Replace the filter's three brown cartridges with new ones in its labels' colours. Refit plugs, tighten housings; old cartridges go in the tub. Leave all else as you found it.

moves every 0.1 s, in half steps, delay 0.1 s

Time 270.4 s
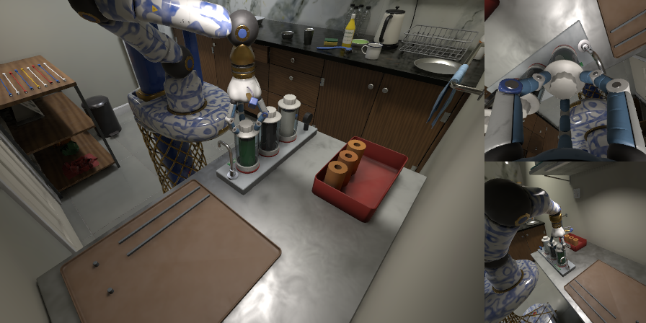C542 R495597401500600500404500528050t500467647i528517647m471516647e416516406

R500502500500526500500t500507497i492495496m508495496
R497504500500546500500t500507496i493496496m507496496
R500504500500570500500t500513497i489494496m511494496
R500504500501590502500t500513496i489494496m511493496
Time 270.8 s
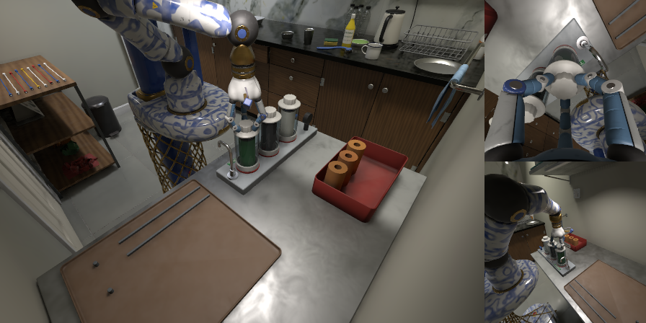C542 R496597401500600500409500542038t500472647i522513646m477513646e417514408

R497502500501600502500t500513497i488493496m512492496
R497504500501602502500t500513496i486491495m513491495
R498504501500602500500t500514496i486491494m514490494
R498504501500602500500t500514495i485490493m516489493
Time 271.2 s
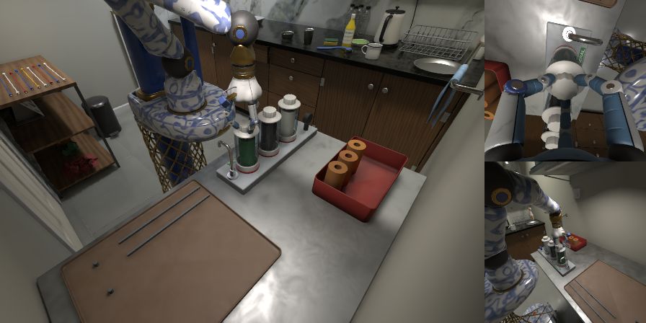C542 R496597401500600500464500593036t500474647i521513646m478514646e422504418

R499504498501602502500t500515494i484489492m517489492
R499504498501602502500t500516494i483488491m518488491
R499504498500602500500t500517494i482487491m519487491e530478540
R497504500500602500500t500517493i481487490m520486490
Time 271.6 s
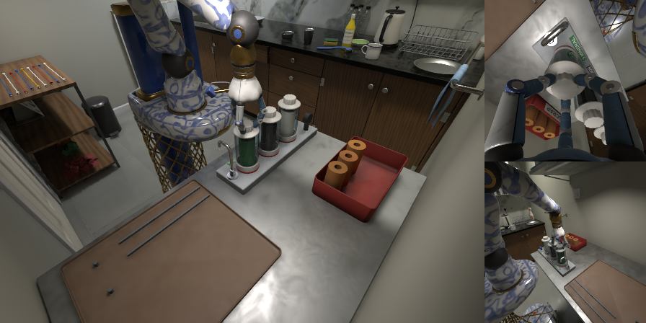C542 R496598401500600500540500591035t500474646i521513646m478514646e429497429

R497504500500602500500t500518493i480486489m520486489
R499504498500600500500t500518492i479485488m522485488
R499504498502602499500t500519492i478485488
R499504498500602500500t500520491i477484486m523484486
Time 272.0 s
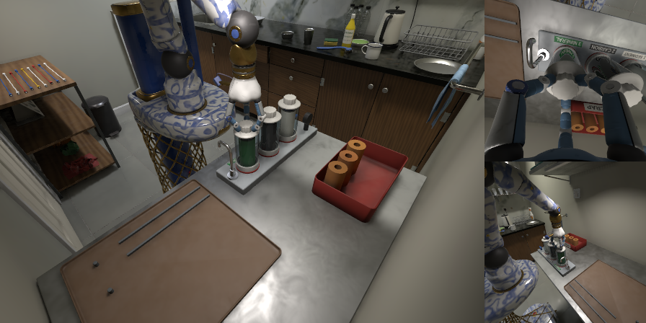C542 R496598401500600500589500546035t500475647i521513646m478514646e436493437

R497504500500602500500t500521491i475484486m524483486
R497504500500602500500t500521490i474484484m524482485
R497504500500602500500t500522490i473483484m525482485e511496509
R499502498500602500500t500523490i472482483m526481484
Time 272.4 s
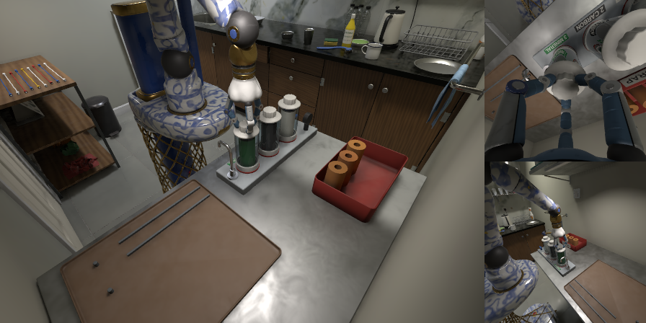C542 R496598401500600500596500471035t500475646i521513646m479514646e440491442

R497502500500602500500t500524489i472482482m527481483
R498502501500602500500t500525488i470482481m527480482
R498502501500600500500i469482480m528480481
R498502501500602500500t500526487i469481479m529479480
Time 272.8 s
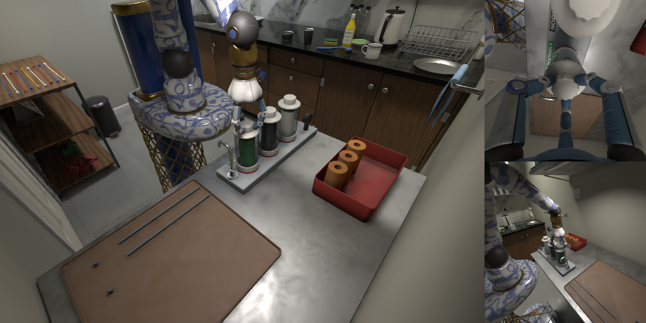C542 R496598401500600500539500408034t500475646i521513646m479514646e443490444

R498502501500602500500t500527486i468481478
R498502501500602500500t500528486i467480478m530478479
R498502501500600500500t500528485i466480476m531478477
R498502501500602500500t500529485m532477477
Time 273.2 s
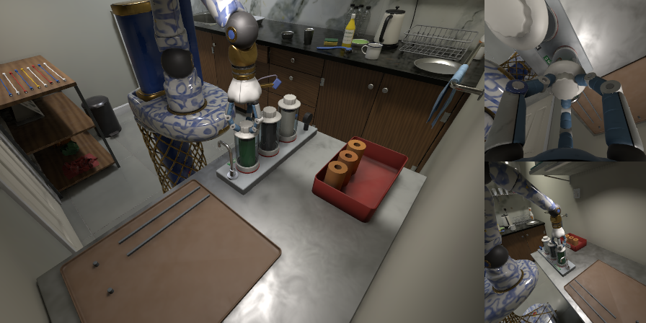C542 R496598401500600500463500407034t500475646i521513646m479514646e444490446

R500502500501600502500t500530484i465479474m533477476
R500502500501600502500t500531483i464479473m533476475
R500502500500600500500i464478473m534476474e500500500
R498502501500594500500
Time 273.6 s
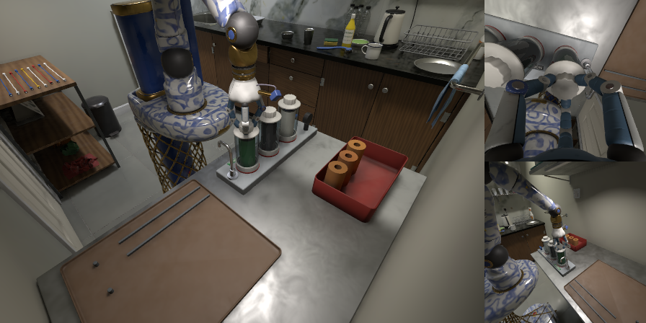C542 R495598401500600500409500459034t500475646i521513646m479513646e446490447

R500502500500560500500
hold
Rt500532482i462480472
hold
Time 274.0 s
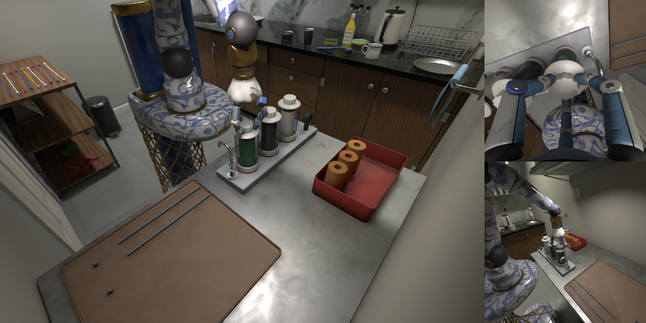C542 R495598401500600500400500503034t500475646i522511646m481514646e446490447

R500502500501504502500m532474474
R500502500501522502500
R500502500500536500500
R499502498500528500500i461482472m531473474
